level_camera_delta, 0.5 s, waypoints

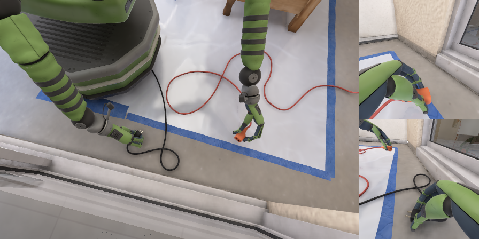R -166 848 235, 29 91 29, 71 0 -71, 27, tips 14 24 147, 23 65 144, 6 66 145. L 287 785 221, -33 84 -43, -81 -1 59, 34, tips 14 -21 148, 24 -69 144, 6 -70 145. Camera 882, 3 94 34, 100 -4 0

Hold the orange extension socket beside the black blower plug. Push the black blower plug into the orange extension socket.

R499486496500506499485t503531497i498478491m500486494 L359496503503510501485t505471498i497523491m499516494
